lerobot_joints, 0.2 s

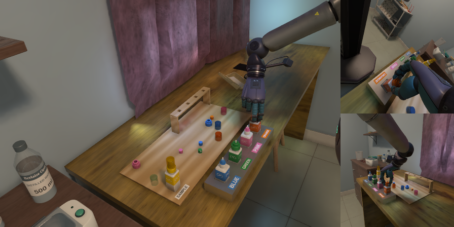R joints 72 79 60 95 140 -67 69, 402 -133 101, 0 0 -100, -33 94 0, 20, tips 14 29 124, 24 61 125, 6 66 126, -10 43 56, -22 41 51. Torso joints 761. Base. Camera 157 647 635, 54 -65 -54, -81 -59 -9
{"j1.pos": 72.0, "j2.pos": 78.9, "j3.pos": 60.2, "j4.pos": 95.4, "j5.pos": 140.4, "j6.pos": -67.4, "j7.pos": 69.5, "grip.pos": 21, "thumb_x.pos": 14.5, "thumb_y.pos": 28.6, "thumb_z.pos": 124.3, "index_x.pos": 24.1, "index_y.pos": 60.8, "index_z.pos": 124.5, "middle_x.pos": 6.3, "middle_y.pos": 66.2, "middle_z.pos": 125.8, "ring_x.pos": -10.0, "ring_y.pos": 43.0, "ring_z.pos": 55.7, "little_x.pos": -21.7, "little_y.pos": 41.5, "little_z.pos": 50.8, "t1.pos": 761.5, "forward.pos": 0.0, "left.pos": 0.0, "turn_left.pos": 0.0}

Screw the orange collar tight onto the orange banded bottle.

{"j1.pos": 69.9, "j2.pos": 77.3, "j3.pos": 62.1, "j4.pos": 94.9, "j5.pos": 141.3, "j6.pos": -70.9, "j7.pos": 68.3, "grip.pos": 29, "thumb_x.pos": 10.5, "thumb_y.pos": 23.6, "thumb_z.pos": 124.3, "index_x.pos": 24.1, "index_y.pos": 66.8, "index_z.pos": 125.6, "middle_x.pos": 6.3, "middle_y.pos": 71.2, "middle_z.pos": 125.8, "ring_x.pos": -10.2, "ring_y.pos": 43.3, "ring_z.pos": 55.4, "little_x.pos": -21.3, "little_y.pos": 41.5, "little_z.pos": 50.9, "t1.pos": 761.5, "forward.pos": 0.1, "left.pos": -0.1, "turn_left.pos": 0.0}
